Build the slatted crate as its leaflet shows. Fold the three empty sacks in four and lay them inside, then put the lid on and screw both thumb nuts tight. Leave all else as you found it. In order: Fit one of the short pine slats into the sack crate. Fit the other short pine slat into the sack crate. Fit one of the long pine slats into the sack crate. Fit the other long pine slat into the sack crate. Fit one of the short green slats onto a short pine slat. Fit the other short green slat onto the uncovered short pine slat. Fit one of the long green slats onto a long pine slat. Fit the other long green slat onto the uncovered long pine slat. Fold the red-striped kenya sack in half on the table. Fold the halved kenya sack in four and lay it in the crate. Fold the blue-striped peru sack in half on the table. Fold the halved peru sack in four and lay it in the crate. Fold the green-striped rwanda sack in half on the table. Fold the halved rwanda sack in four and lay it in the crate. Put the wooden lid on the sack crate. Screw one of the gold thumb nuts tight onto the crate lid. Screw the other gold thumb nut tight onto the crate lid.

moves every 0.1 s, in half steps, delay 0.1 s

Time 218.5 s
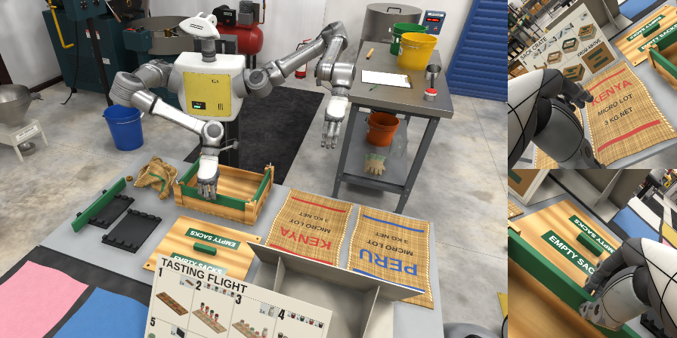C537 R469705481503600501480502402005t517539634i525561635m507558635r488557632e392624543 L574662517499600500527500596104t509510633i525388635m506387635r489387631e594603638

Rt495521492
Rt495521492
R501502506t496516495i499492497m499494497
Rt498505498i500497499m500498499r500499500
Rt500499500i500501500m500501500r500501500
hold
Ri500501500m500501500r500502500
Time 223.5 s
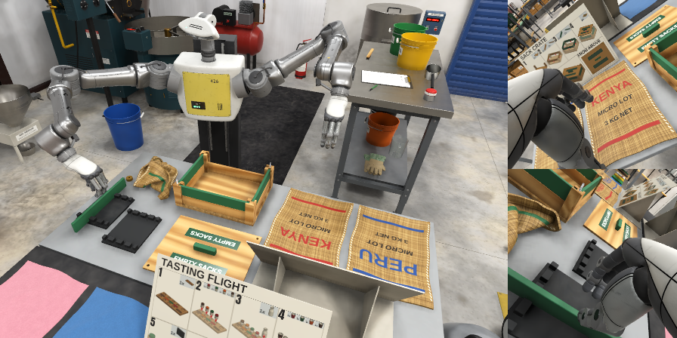C537 R361707487504600499594496466022t515531634i525570636m507569635r489570632e316635584 L574662517499600500527500596104t509510633i525388635m506387635r489387631e595603638

R515538509499496502500
R515532509
R515524509
R514520511
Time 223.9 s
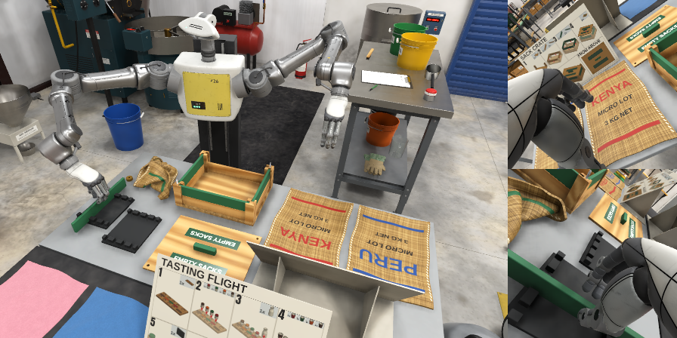C537 R361714487504600498594496466022t515531634i525570636m507569635r489570632e316640583 L574662517499600500527500596104t509510633i525388635m506387635r489387631e595603638

R514514511
R514508511
R515504509
hold
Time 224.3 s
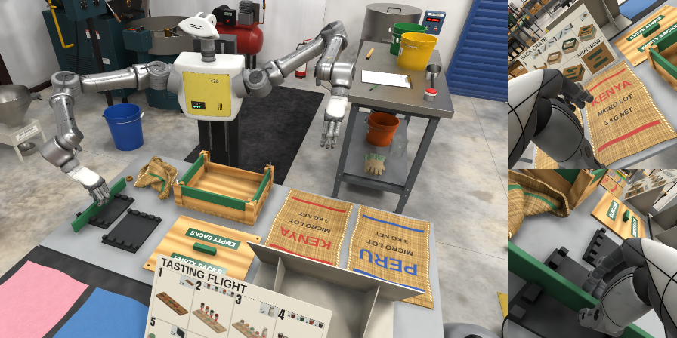C537 R361717487503600498594496466022t515531634i525570636m507569635r489570632e316641583 L574662517499600500527500596104t509510633i525388635m506387635r489387631e595603638

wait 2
Rt501504500i500496500m499497500r500495500
Rt501506500i500494500m499496500r500494500
Rm500496500r500494500
Rt501505500i499494500m500496500r500494499
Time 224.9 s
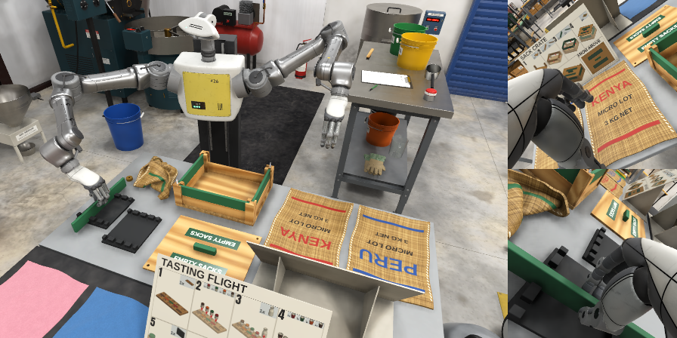C537 R361717487503600498594496465016t516534634i525567636m506567635r489567632e316642583 L574662517499600500527500596104t509510633i525388635m506387635r489387631e595603638

Rt501504500i499494500m500496500r500494500
Rt501504500i500494500m500496500r500494500
Rt500500499i500499499m500496500r500500499
Rt500500499i500500499m500495500r500501499
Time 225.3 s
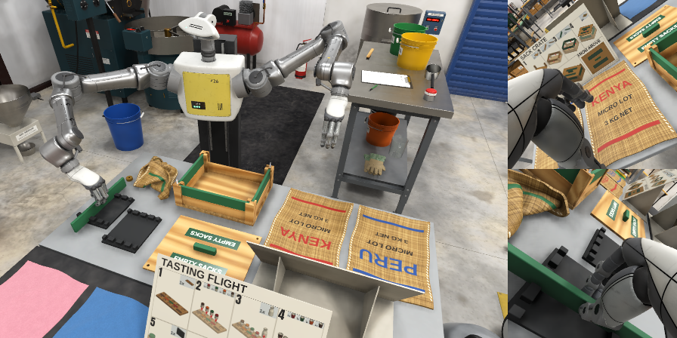C537 R361717487503600498594496465008t516537635i525561636m506562635r489560632e316642583 L574662517499600500527500596104t509510633i525388635m506387635r489387631e595603638

Rm500495500
Rt501510498i499494499m500499499
Rt502518495i499490497m500498498r500499500
Rt503523492i498488496m500496497r500498499
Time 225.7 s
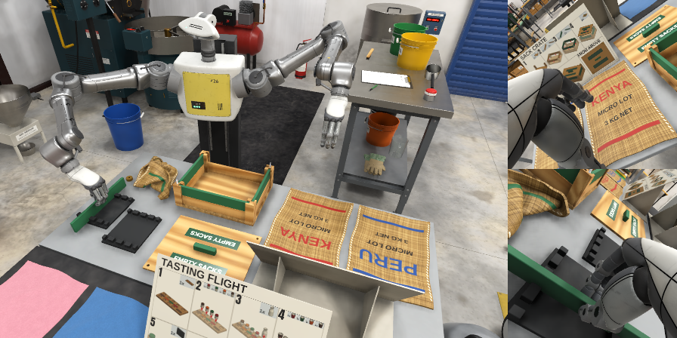C537 R361717486503600498594496465007t516536634i525560635m507559636r489561631e316642583 L574662517499600500527500596104t509510633i525388635m506387635r489387631e595603638

Rt502521493i498487495m499494497
Rt502520493
Rt502520493
Rt502520493i497487495m500494497
Rt502520493
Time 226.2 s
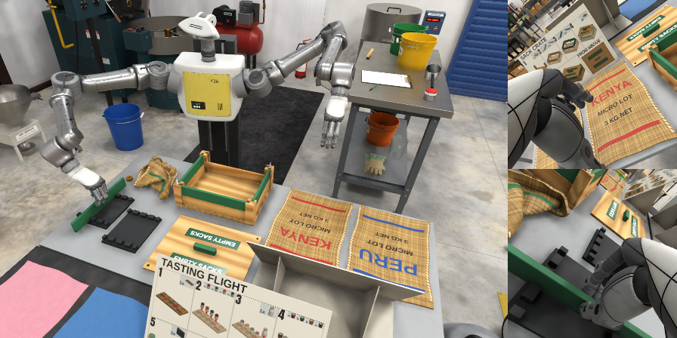C537 R361717487503600498594496465005t517539634i525560636m506560635r489561631e316642583 L574662517499600500527500596104t509510633i525388635m506387635r489387631e595603638

Rt502520493
Rt502520493
R517498511t502520493
Rt502520493
Rt502520493
Rt502520493
Rt502520493
Rt502520493
R517498511t502520493
R517494511t502520493r500499500
